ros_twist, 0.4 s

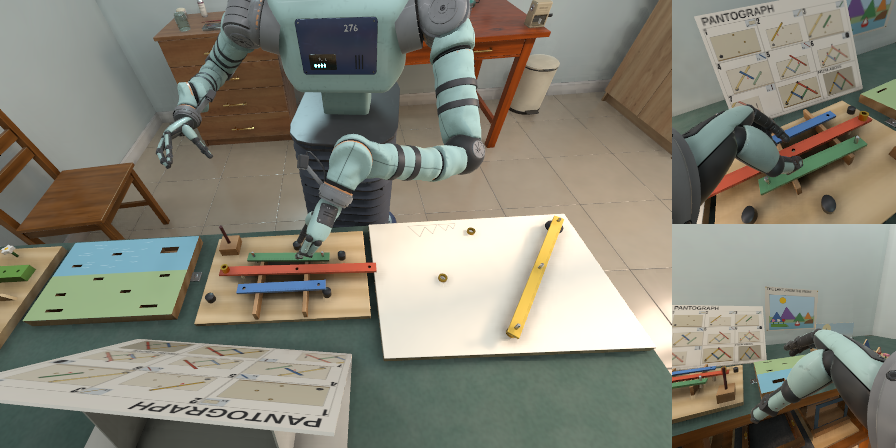R 358 -328 957, 61 55 -57, 79 -50 37, 81, tips 13 -10 103, 18 89 104, 3 90 105. L 539 -23 891, 7 -56 -83, -99 -14 1, 15, tips 13 -20 104, 13 -58 106, 6 -36 62. Base. Camera 887 139 1380, -64 -15 -75, -16 99 -7

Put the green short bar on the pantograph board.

right_twist: {linear: {x: 0.000, y: 0.000, z: 0.000}, angular: {x: 0.00, y: 0.00, z: 0.00}}
right_gripper: {position: 0.081}
right_thumb: {thumb_x: 0.000, thumb_y: 0.000, thumb_z: 0.000}
right_index: {index_x: 0.000, index_y: 0.000, index_z: 0.000}
right_middle: {middle_x: 0.000, middle_y: 0.000, middle_z: 0.000}
left_twist: {linear: {x: -0.009, y: -0.070, z: -0.045}, angular: {x: 0.01, y: -0.02, z: -0.03}}
left_gripper: {position: 0.015}
left_thumb: {thumb_x: 0.000, thumb_y: 0.000, thumb_z: 0.000}
left_index: {index_x: 0.000, index_y: 0.000, index_z: 0.000}
left_middle: {middle_x: 0.000, middle_y: 0.000, middle_z: 0.000}
cmd_vel: {linear: {x: 0.000, y: 0.000}, angular: {z: 0.000}}
